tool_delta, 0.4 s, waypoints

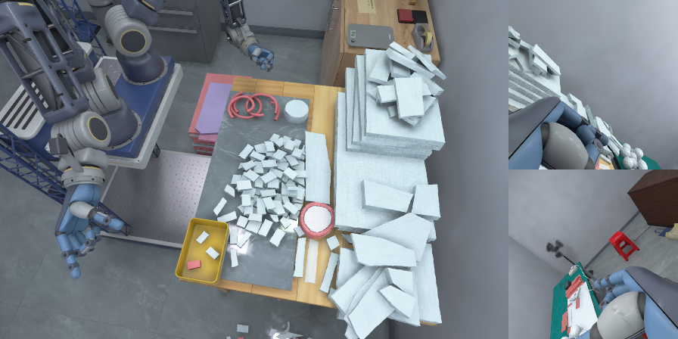R -264 455 112, 73 5 -68, -66 32 -69, 61, tips 13 -11 103, 13 89 104, 5 37 67, -9 34 61. L 13 652 744, -11 -8 -99, -99 -8 12, 0, tips 18 -37 68, 15 -39 104, 5 -37 62, -8 -34 55. Camera 972, -2 87 49, 100 2 0

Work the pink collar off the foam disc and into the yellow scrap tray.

R496497506503498496482t500514501i500486501m500499496r500500494 L498497503500497502500t500500500i499500500m500500500r500500500
